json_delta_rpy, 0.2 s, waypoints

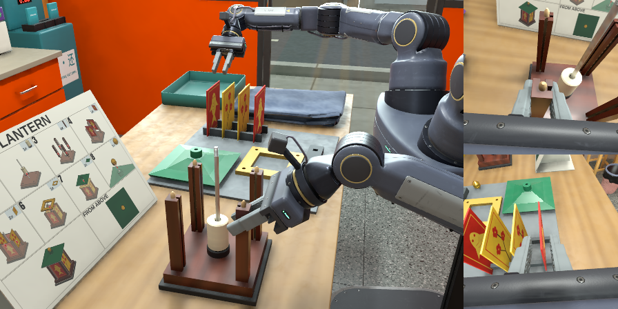R 600 -375 193, 22 79 -57, 96 -27 0, 24. L 508 387 152, 78 -14 -61, -18 -98 0, 21. Base. Camera 480 995 582, 5 -89 -45, -100 -6 -1

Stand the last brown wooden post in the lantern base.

{"right": {"position": {"x": 0.0, "y": -0.1, "z": 0.0}}, "left": {"position": {"x": 0.0, "y": -0.3, "z": -1.7}, "rotation": {"roll": 0.0, "pitch": 0.1, "yaw": 0.0}, "grip": 0.40}, "base": {"forward": 0.1, "left": 0.0, "turn_left": 0.0}}
